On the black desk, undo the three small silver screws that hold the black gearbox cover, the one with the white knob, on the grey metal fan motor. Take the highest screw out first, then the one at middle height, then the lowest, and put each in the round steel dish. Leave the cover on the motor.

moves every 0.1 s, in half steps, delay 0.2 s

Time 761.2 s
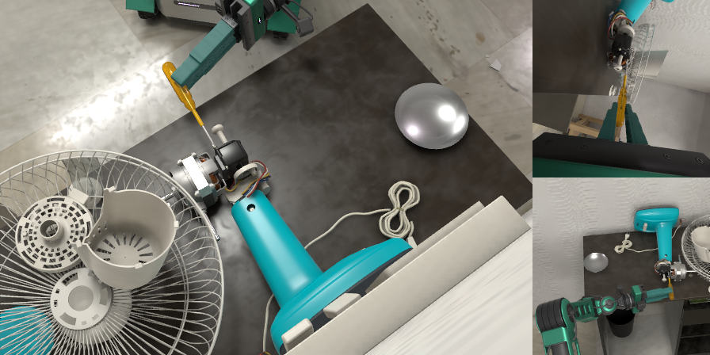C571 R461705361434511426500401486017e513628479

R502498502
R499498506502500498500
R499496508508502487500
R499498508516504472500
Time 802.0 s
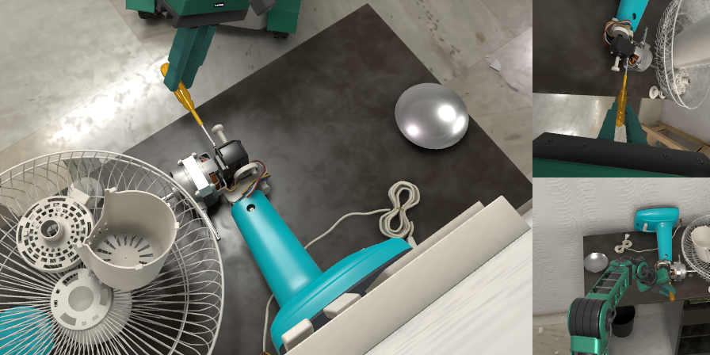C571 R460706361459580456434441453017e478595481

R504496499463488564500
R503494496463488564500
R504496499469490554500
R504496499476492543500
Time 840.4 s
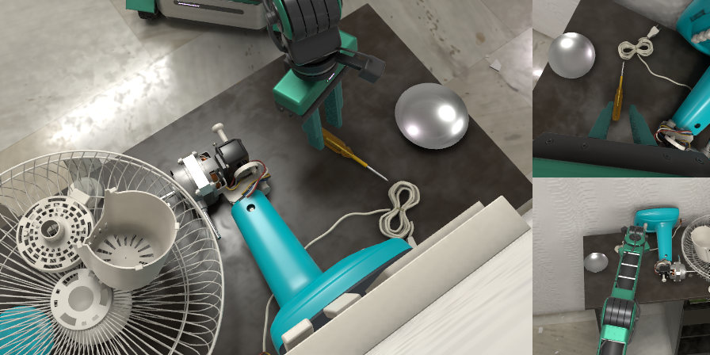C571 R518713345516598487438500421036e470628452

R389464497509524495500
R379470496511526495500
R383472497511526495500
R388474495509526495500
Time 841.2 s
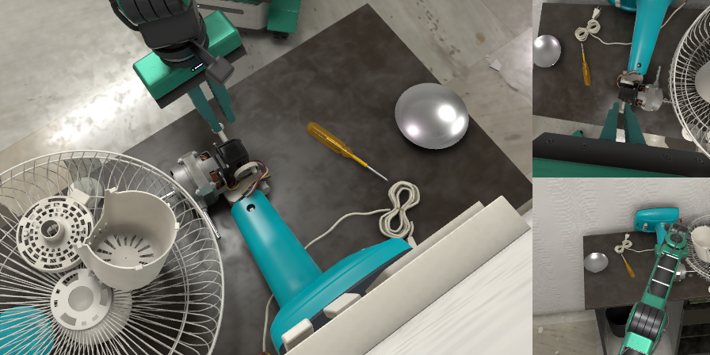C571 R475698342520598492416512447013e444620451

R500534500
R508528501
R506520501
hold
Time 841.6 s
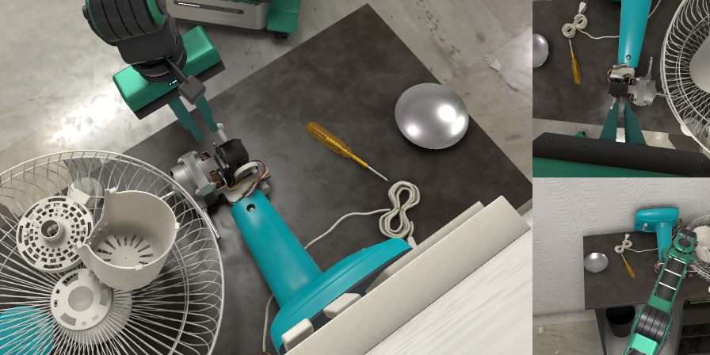C571 R473704341520598493415514449013e443623450

R501500504
hold
hold
R499486508
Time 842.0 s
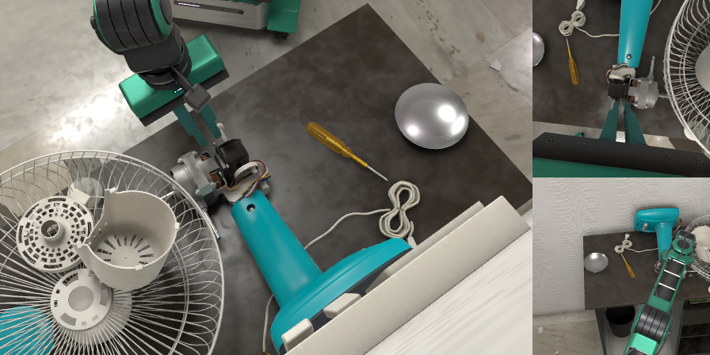C571 R474707340520598493415514449013e444624449

R504476513498498500523
R526470516494492499500
R552474519490486497500
R584482519484480496500
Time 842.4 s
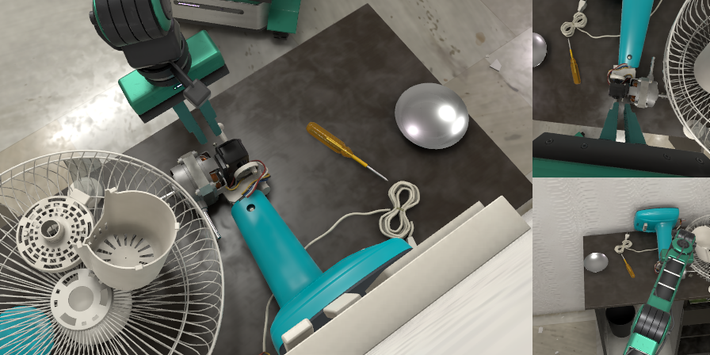C571 R474705341520598492415513449013e444622450

R607496518478476495500
R623504518476472495500
R619502518476472495500
R609508516480474495500
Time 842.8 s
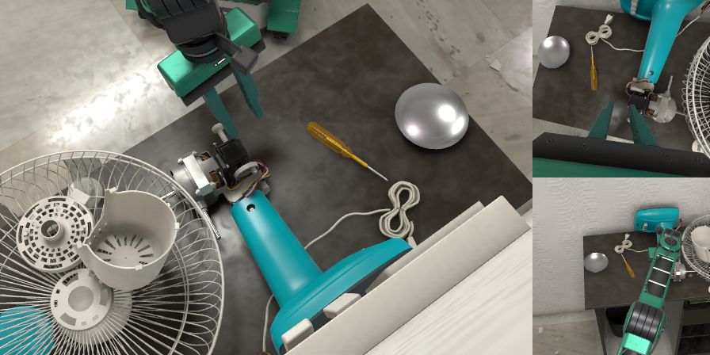C571 R491702344524596485424509436036e448614456

R589514514482478496500
R553518509490488497500
R527514508494494497500
R508510503
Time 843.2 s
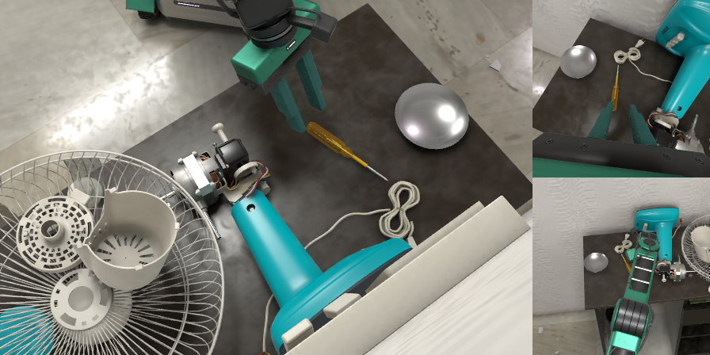C571 R513705347531592476437501422036e456610459

R501502504
R499498504
hold
R502498502
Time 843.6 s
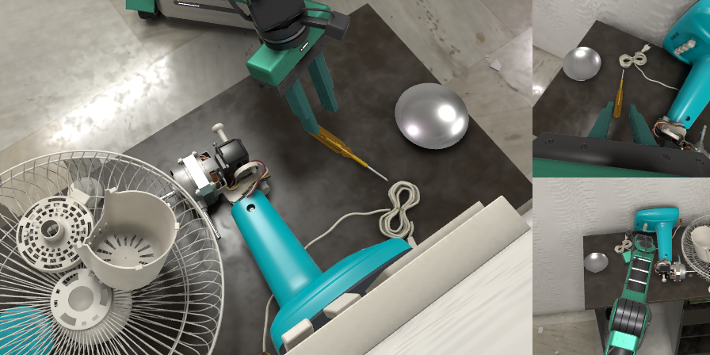C571 R516707348532591475439500420036e457610459

R504506503
R506516501
R508532499
R512542498
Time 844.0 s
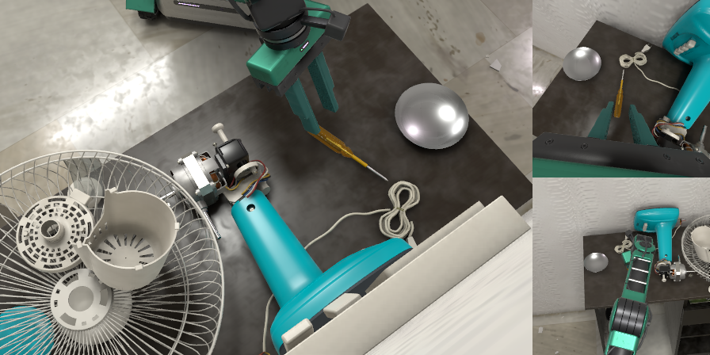C571 R517708347532591475439500421036e457611459

R514548500
R512548500
R506538501
R504530501
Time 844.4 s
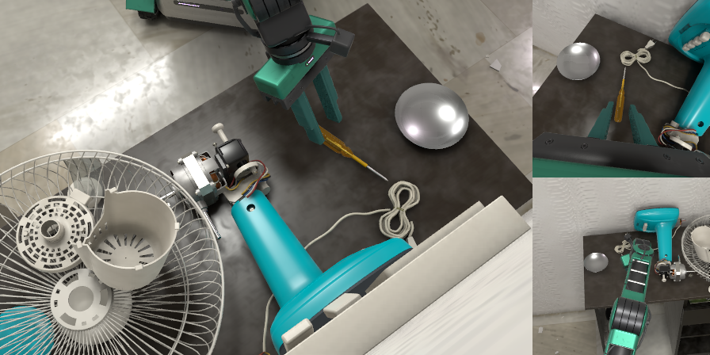C571 R520718347532591475439500420036e460616456

R502518502
R502510502
R499502504
hold
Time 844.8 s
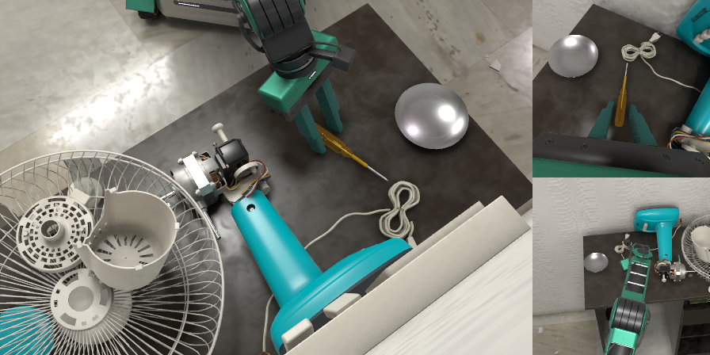C571 R520724346532591475439500421036e460618454

hold
R500498502500500500464
hold
hold
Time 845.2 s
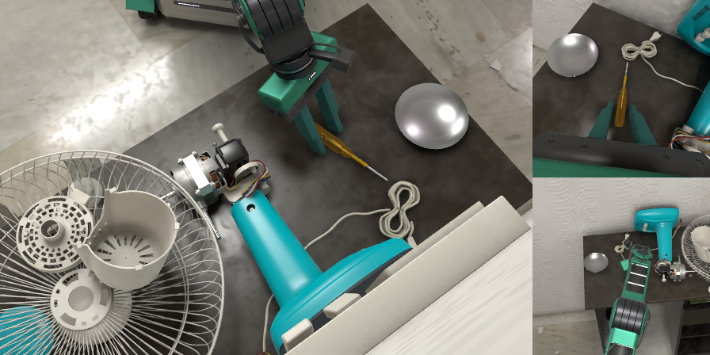C571 R520724346532591475439500421036e460618454

hold
hold
hold
hold
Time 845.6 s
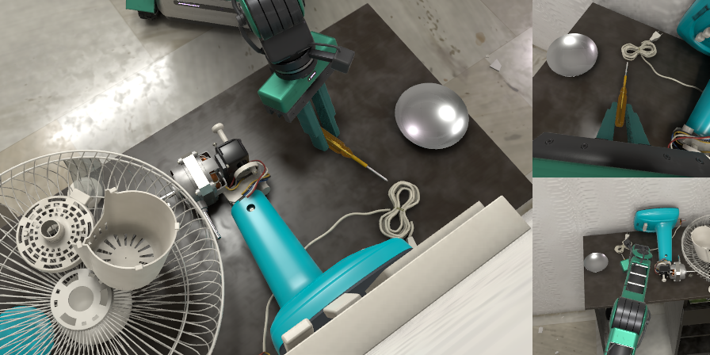C571 R520724346532591475439500421020e460619454

hold
R500490502
R499480504
R495464505500502500500
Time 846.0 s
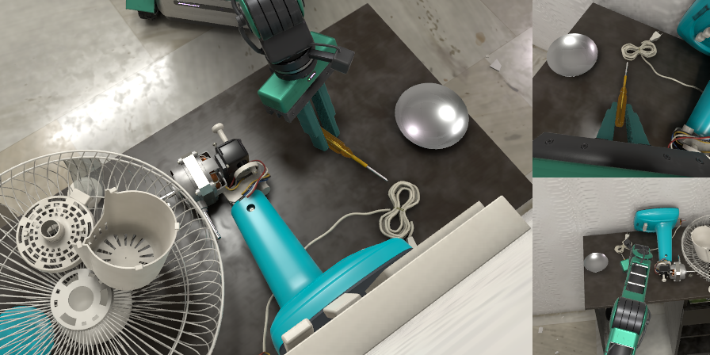C571 R520724346532591475439500421020e460618454

R487456510
R467452524502506500500
R445456537504508503500
R425460549504512503500e455464518
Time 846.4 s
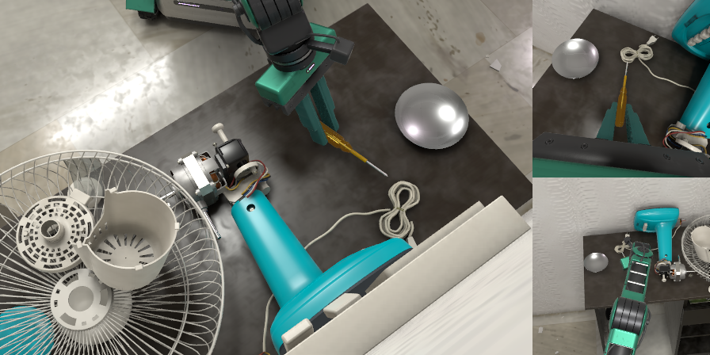C571 R518717348532591475438500421020e458612458

R412466555505514505500e450460524
R406466558505514505500
R405468560505514505500
R406468558506514503500
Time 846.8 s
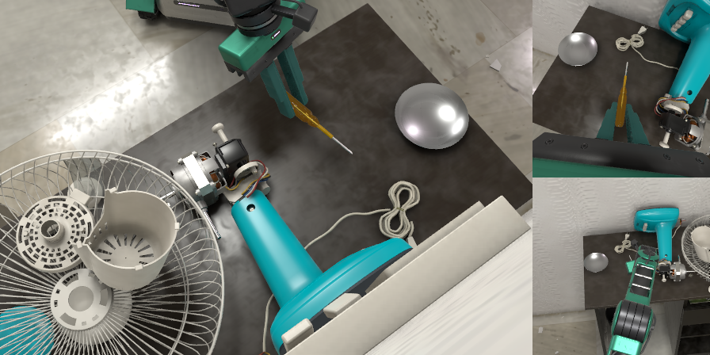C571 R504710356528592474432500427020e450601465

R405468560506514503500
R405468560505514505500
R408470554505514505500
R408476542505514505500
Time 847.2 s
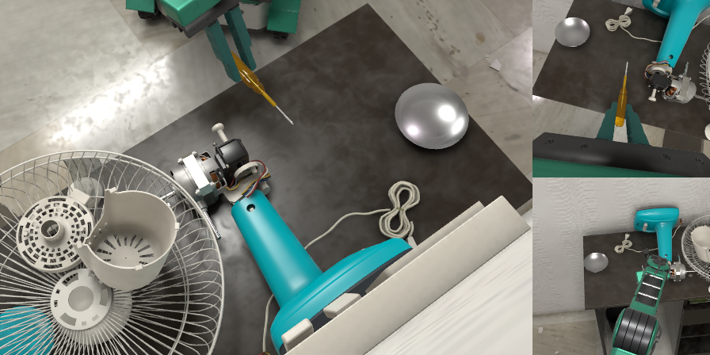C571 R483704368524594474425501434020e441589477

R416490523505514505500
R423504500504512503500
R434516477504512503500
R458520464
